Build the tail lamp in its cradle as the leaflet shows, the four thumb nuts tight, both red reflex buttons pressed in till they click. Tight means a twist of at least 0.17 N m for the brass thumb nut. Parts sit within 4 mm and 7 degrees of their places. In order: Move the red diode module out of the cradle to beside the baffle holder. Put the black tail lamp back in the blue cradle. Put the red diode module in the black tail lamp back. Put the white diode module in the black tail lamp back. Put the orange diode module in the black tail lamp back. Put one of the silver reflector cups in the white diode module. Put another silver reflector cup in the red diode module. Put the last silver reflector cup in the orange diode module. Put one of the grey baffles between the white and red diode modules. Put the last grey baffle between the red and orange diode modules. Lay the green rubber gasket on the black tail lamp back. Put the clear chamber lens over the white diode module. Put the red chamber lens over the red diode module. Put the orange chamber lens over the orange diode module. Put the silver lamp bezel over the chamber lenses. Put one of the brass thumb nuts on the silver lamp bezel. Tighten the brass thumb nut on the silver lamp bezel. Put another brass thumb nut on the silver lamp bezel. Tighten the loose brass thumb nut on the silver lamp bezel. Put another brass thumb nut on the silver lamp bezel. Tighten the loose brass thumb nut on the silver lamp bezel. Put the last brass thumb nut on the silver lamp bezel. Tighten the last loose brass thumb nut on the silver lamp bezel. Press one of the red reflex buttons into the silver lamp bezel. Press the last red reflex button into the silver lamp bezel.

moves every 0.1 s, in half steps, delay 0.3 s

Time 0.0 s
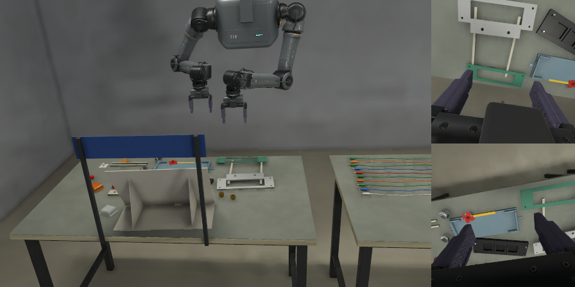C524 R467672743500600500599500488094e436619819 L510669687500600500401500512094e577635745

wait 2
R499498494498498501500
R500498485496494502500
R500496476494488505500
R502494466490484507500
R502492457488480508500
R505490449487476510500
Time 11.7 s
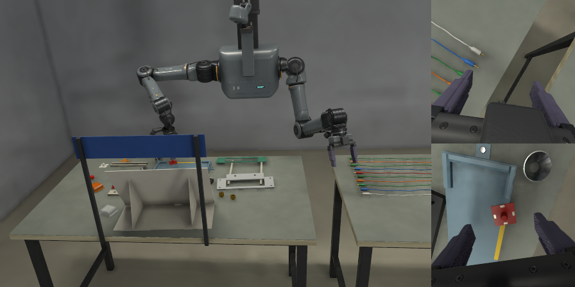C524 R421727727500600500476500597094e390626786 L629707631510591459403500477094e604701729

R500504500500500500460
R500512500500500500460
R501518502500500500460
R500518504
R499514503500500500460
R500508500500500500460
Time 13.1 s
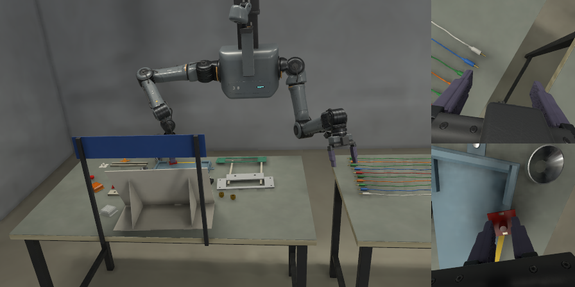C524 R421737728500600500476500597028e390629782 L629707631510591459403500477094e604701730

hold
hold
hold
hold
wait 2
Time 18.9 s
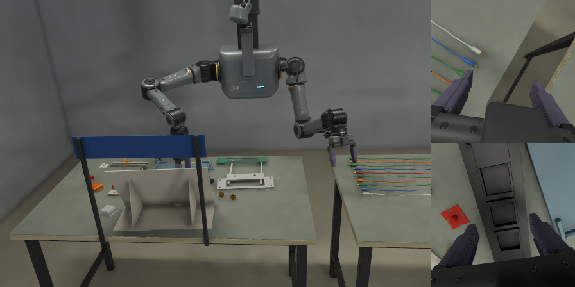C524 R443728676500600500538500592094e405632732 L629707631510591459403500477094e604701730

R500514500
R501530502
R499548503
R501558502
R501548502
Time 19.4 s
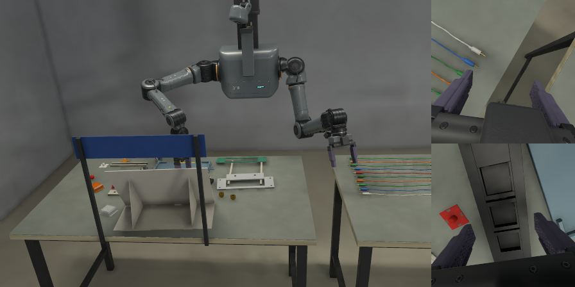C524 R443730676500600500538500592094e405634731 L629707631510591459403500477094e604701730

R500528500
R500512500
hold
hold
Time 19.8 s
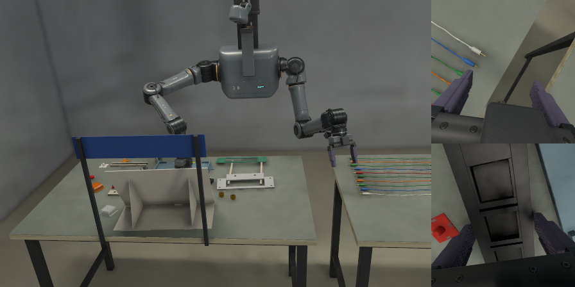C524 R443740676500600501538500592094e407638730 L629707631510591459403500477094e604701730

R500500500499500498486
hold
hold
hold
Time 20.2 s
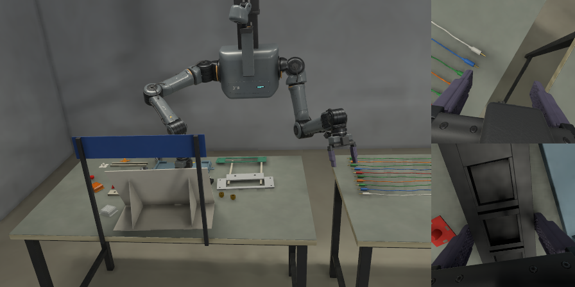C524 R443741676500600500538500592094e407639730 L629707631510591459403500477094e604701730

hold
hold
hold
hold
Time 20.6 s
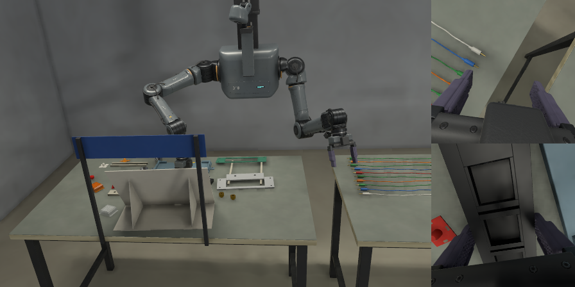C524 R443741676500600500538500592090e406639731 L629707631510591459403500477094e604701730

R500484500
R498464501
R497434508500498500500
R495414522500496500500e478456524
R486426560500488500500
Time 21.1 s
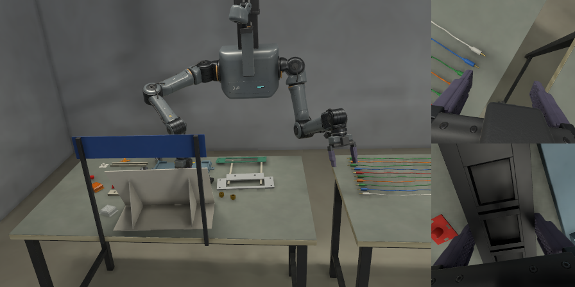C524 R443738676501600500538500593090e406637731 L629707631510591459403500477094e604701730

R478452599502478499500
R475478622502474499500
R475498622502474499500
R480528600500478500500
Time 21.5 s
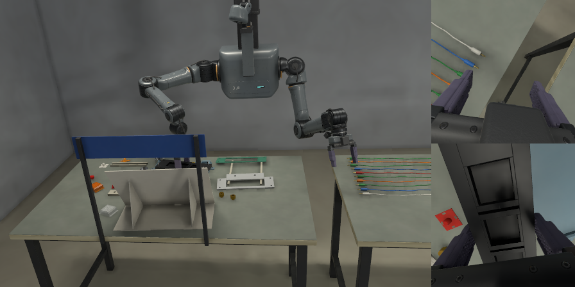C524 R440722689500600500529500596090e398630744 L629707630510591459403500477094e604701729

R487552572500486500500
R494552538502492499500
R496538511
R499518498
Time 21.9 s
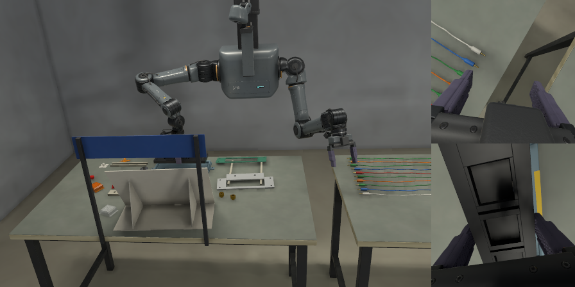C524 R436728711501600500513500599090e392630762 L629707631510591459403500477094e604701730

hold
hold
hold
R500502500
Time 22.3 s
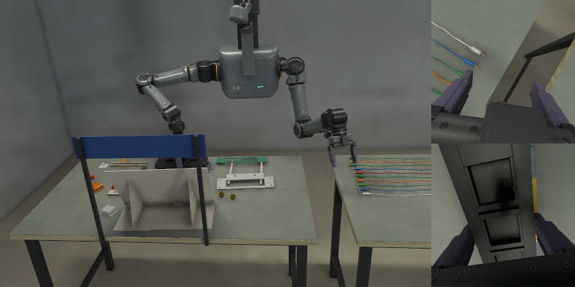C524 R436733713501600501511499599090e392632762 L629707630510591459403500477094e604701730

R500506500
R501510502
R501510502
R500508500
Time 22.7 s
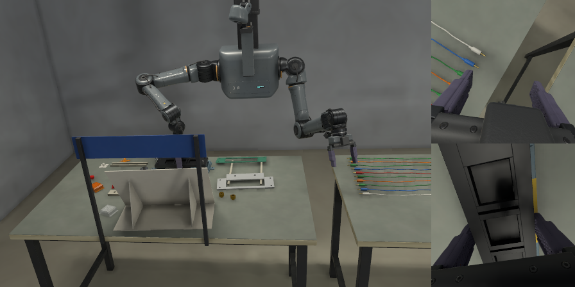C524 R436734713501600500511499599090e392632762 L629707631510591459403500477094e604701730

R499508498
R500510500
R500510500
R500508500
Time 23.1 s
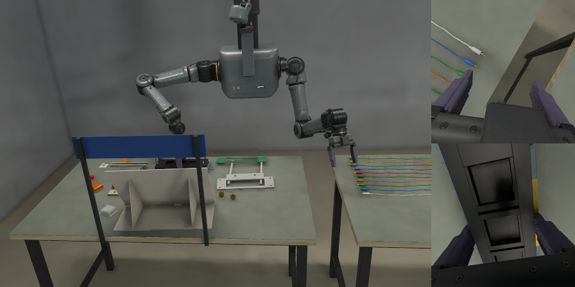C524 R436736713501600501512499599090e392633762 L629707631510591459403500477094e604701730

R500508500500500500514
hold
hold
hold
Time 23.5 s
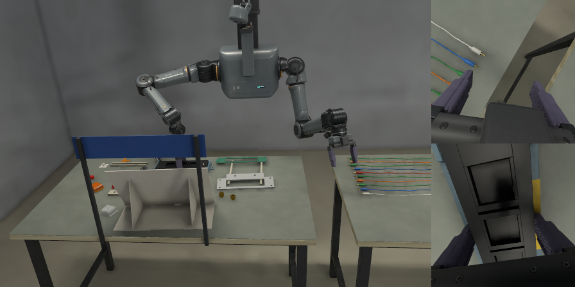C524 R436738713501600501512499599090e392634761 L629707631510591459403500477094e604701730

R500502500500500500500
hold
hold
hold
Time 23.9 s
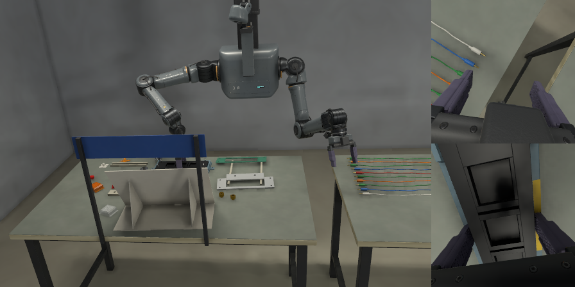C524 R436738713501600500512500599094e392634761 L629707631510591459403500477094e604701730

R500486500
R499470498
R498446492
R499432478500500500466
R495442443e506480466
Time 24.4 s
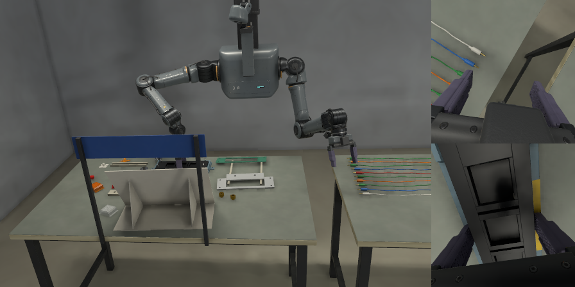C524 R436736713501600500512500599094e392633762 L629707631510591459403500477094e604701730

R494462408e517486432
R493480386e526496415
R494494384e532498412
R492500384
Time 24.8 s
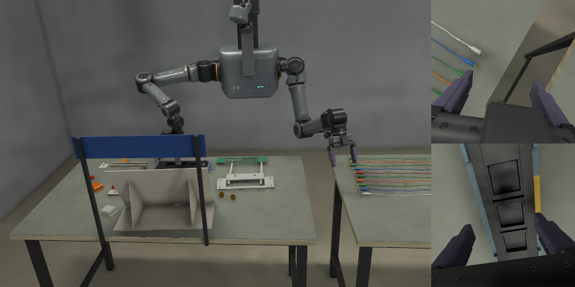C524 R435724704501600500512500599094e393629755 L629707631510591459403500477094e604701730

R491498385
R492500384
R494506388e560492415
R494520408499500503500e560492426
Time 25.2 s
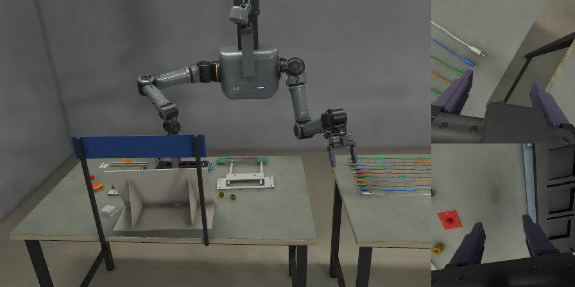C524 R433722678501600501512499599060e402629736 L629707631510591459403500477094e604702729

R494534430e553510442
R496540464e533522467
R498532490e512516492
R498520501e502508499
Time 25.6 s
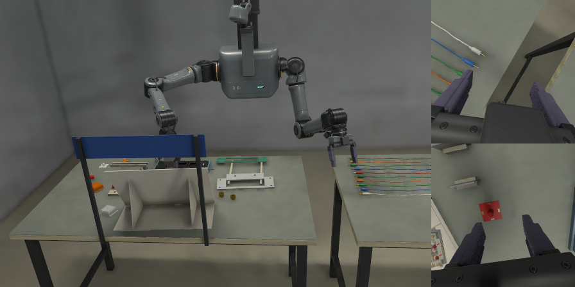C524 R431725656500600501512499599060e414630719 L629707630510591459403500477094e604701730

hold
hold
hold
R498510501500500500467
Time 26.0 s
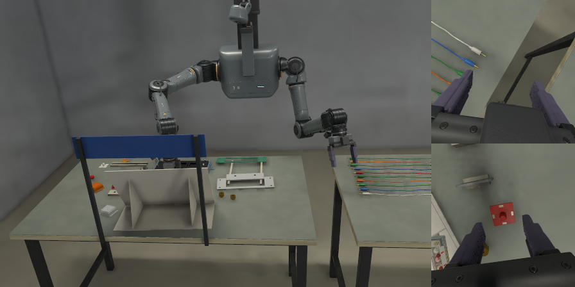C524 R431731653500600500512500599060e416632718 L629707631510591459403500477094e604701730

R498522501500502500500
R501536502
R501544502
R500536500
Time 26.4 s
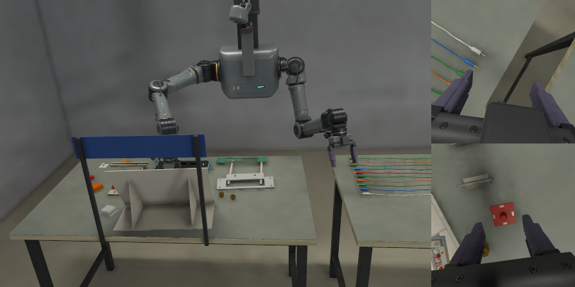C524 R431732653500600500512500599060e417633718 L629707631510591459403500477094e604701730

R500522500
R499510498
hold
hold
